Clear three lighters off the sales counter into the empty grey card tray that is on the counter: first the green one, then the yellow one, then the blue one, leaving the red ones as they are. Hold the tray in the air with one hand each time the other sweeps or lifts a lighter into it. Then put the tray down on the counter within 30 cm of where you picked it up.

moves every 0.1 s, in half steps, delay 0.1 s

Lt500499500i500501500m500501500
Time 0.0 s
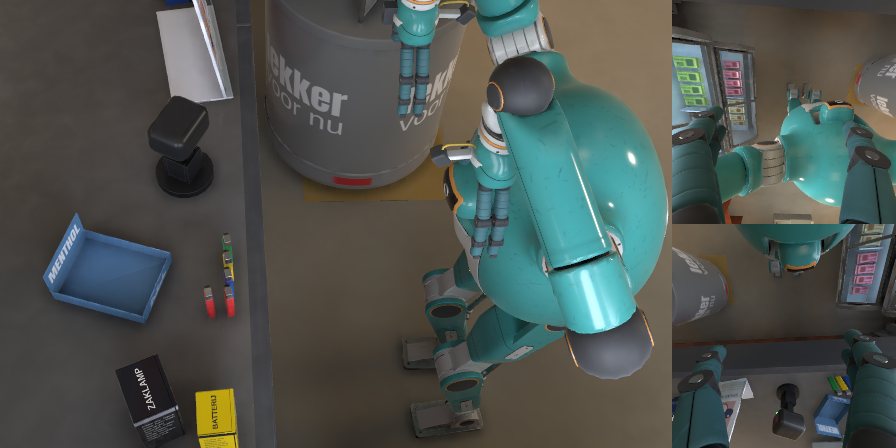C559 R543727454500600500509500400126t500425646i512574647m488574647e560696522 L564727397500600501491499600126t500575645i512426647m488426647e592706339

L490504498t500491500i500509500m500509500
L473508496501502503500t500488500i500512500m500512500e479512497
L449514492501504507500t500489500i500511500m500511500
L424522487500506509500t500492500i500511500m500511500
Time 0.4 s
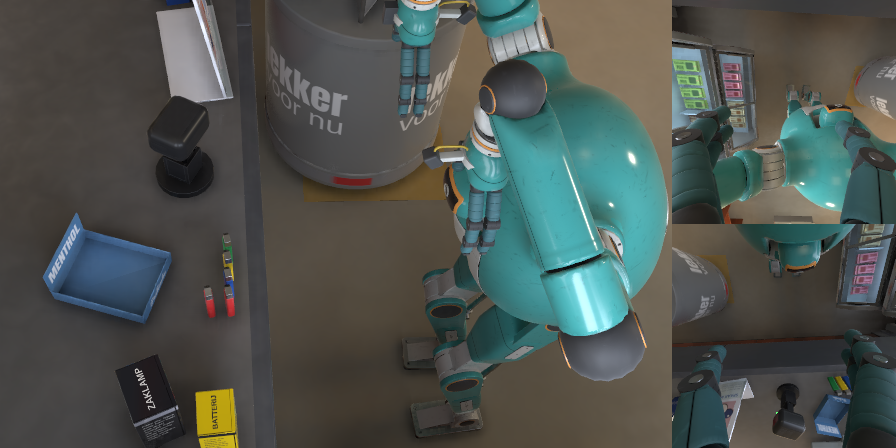C559 R543727454500600500509500400126t500425646i512574647m488574647e560696522 L558729396498600501492499600110t500564646i512437647m488437647e589708338

L410526485499508511500t500493500i500511500m500511500
L404528484501508512500t500494500i500511500m500511500
L400530483500508513500t500494500i500511500m500511500e478512501
L400530483500508513500t500494500i500511500m500511500e479508503
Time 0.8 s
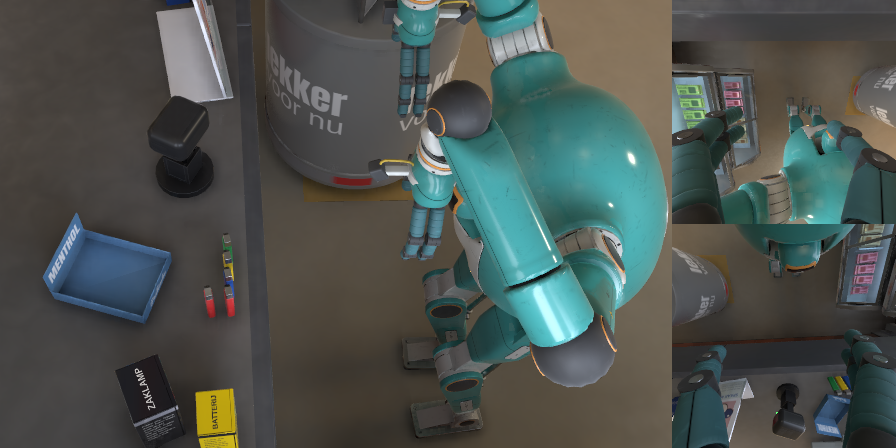C559 R543727454500600499509500400126t500425646i512574647m488574647e560696522 L537735393490599502498498600089t500556646i512450647m488450647e582712338

L400528483500510513500t500493500i500511500m500511500e474512503
L397530483500510513500t500492500i500511500m500511500e468514507
L397532483500508513500t500491500i500512500m500512500e466518506
L397530483502508514500t500491500i500512500m500512500e465518508
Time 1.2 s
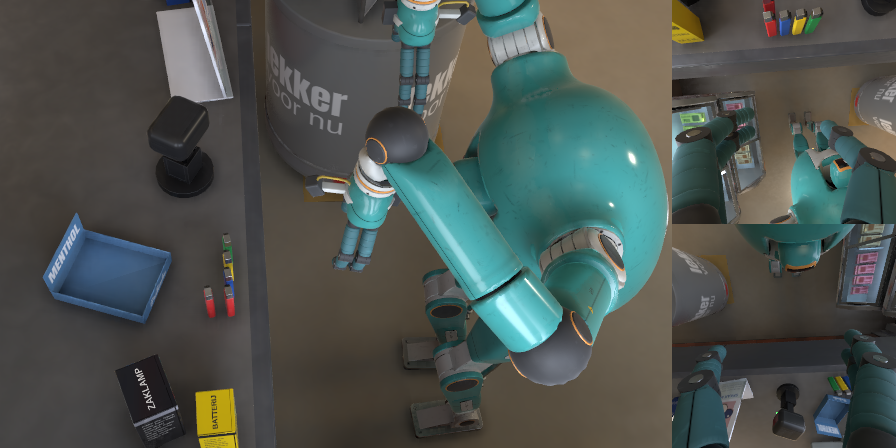C559 R543727454500600500509500400126t500425646i512574647m488574647e560696522 L518741389483598503504498600071t500549646i512461647m488461647e577714339

L399528484502508514500t500491500i500510500m500510500e466516511
L402530483500508513500t500491500i500506500m500506500
L401528485500508513500t500489500
L397530483500508513500
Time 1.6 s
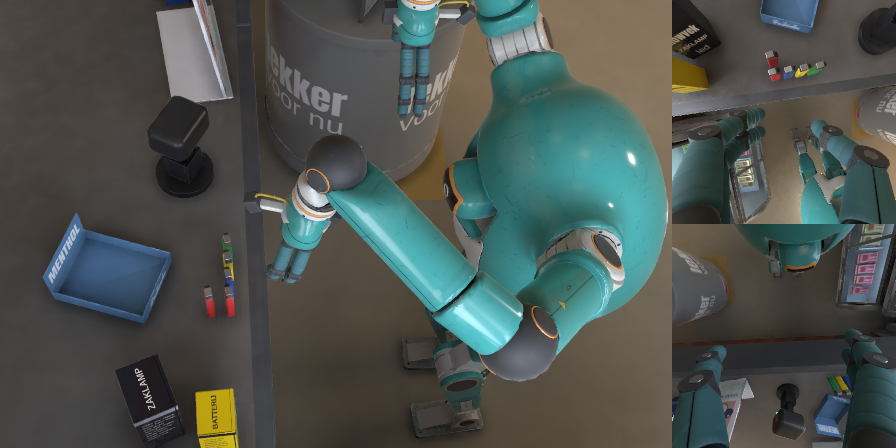C559 R543727454500600499509500400126t500425646i512574647m488574647e560696522 L493748385473596505511498599047t500536646i512472647m488472647e567719343

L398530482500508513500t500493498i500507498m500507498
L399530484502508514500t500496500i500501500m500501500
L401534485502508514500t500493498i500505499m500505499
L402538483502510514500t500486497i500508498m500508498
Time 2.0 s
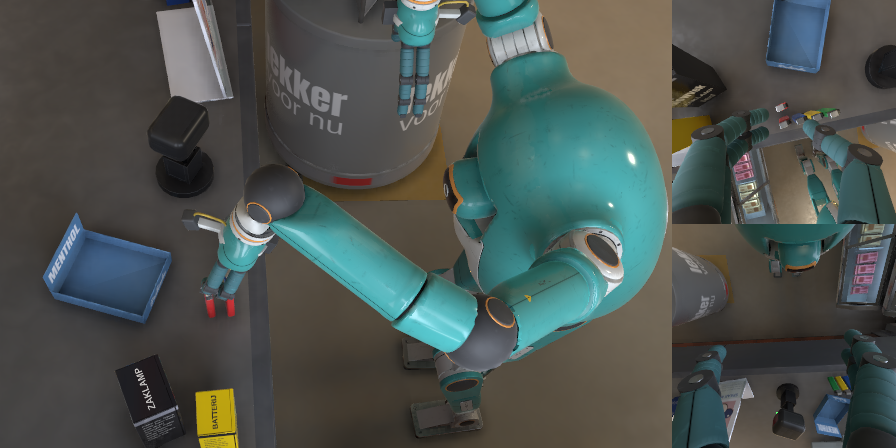C559 R543727454500600500509500400126t500425646i512574647m488574647e560696522 L474754382466594508517498599037t500530645i512475646m488475646e559723347

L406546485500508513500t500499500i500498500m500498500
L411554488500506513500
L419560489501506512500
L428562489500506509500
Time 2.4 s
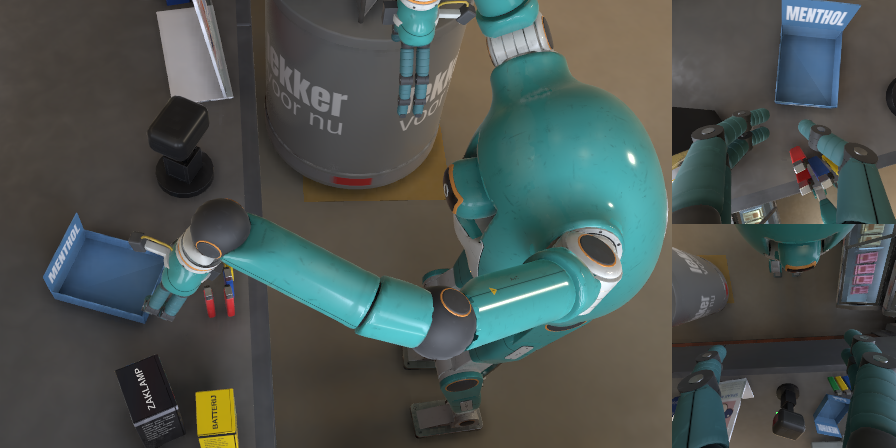C559 R543727454500600500509500400126t500425646i512574647m488574647e560696522 L452766378458590511523499597035t500527645i512474646m488474646e547734355

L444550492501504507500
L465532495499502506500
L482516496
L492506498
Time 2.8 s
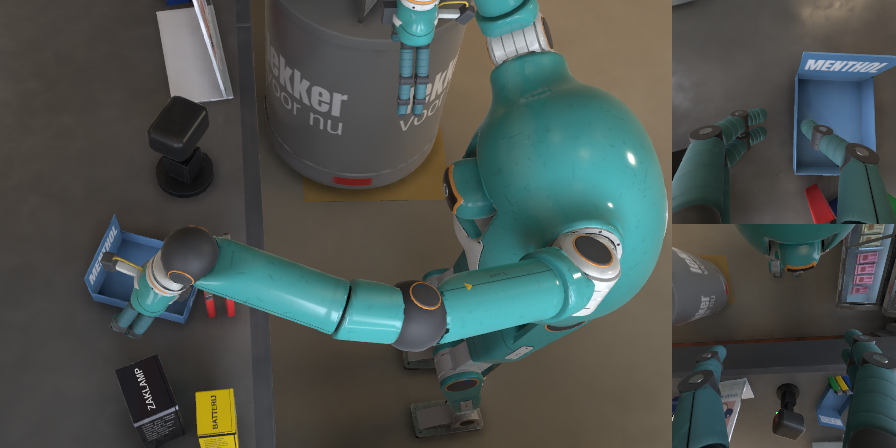C559 R543727454500600500509500400126t500425646i512574647m488574647e560696522 L444774377455589512525500597037t500527645i512474646m488474646e542739359

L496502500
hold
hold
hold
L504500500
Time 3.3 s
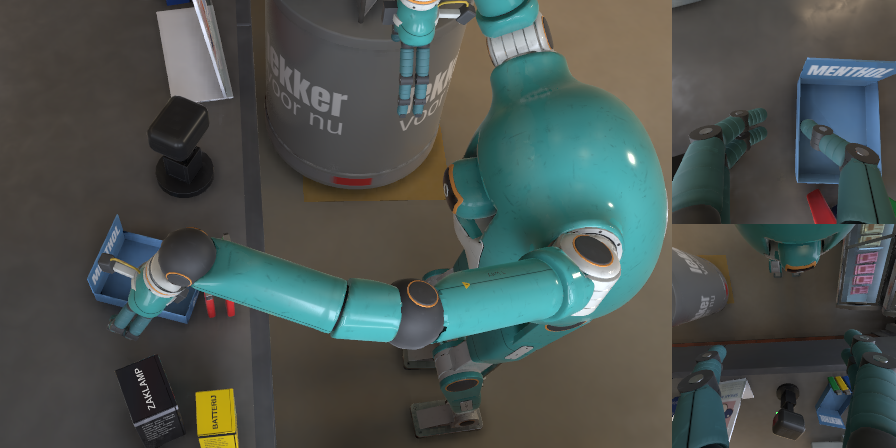C559 R543727454500600500509500400126t500425646i512574647m488574647e560696522 L443775376455589511525500597037t500527645i512474646m488474646e542740360

L519500502
L538502504
L554502507502500501500
L559502510
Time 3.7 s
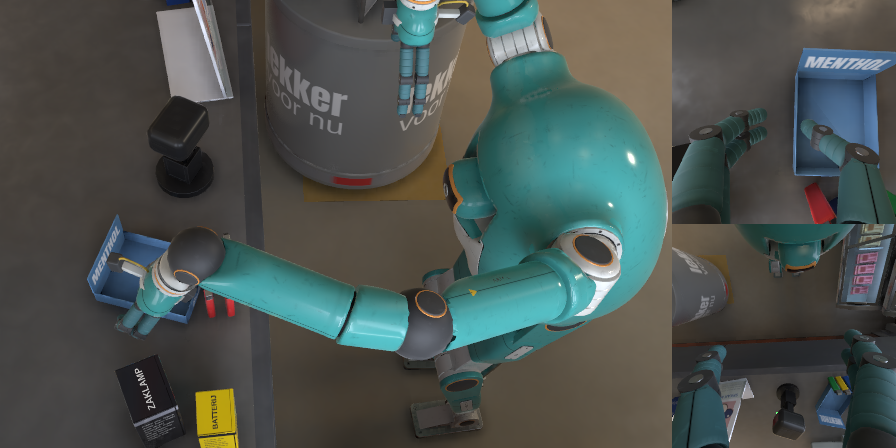C559 R543727454500600499509499400126t500425646i512574647m488574647e560696522 L447775377455589511525501597037t500527645i512474646m488474646e545738354

L548502507
L531504505
L516504503
L508500502
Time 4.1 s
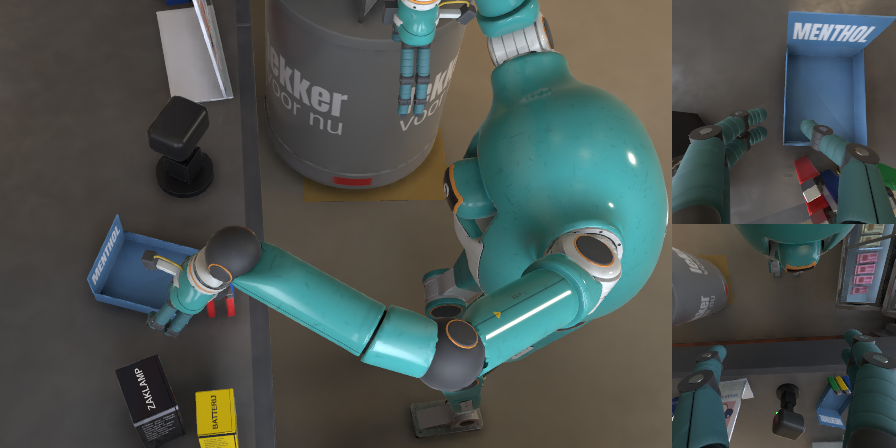C559 R543727454500600499509499400126t500425646i512574647m488574647e560696522 L457776379454588512525500597037t500527645i512474646m488474646e553736344

hold
hold
hold
Rt500504500i500496500m500496500 L493504501t500496500i500503500m500503500
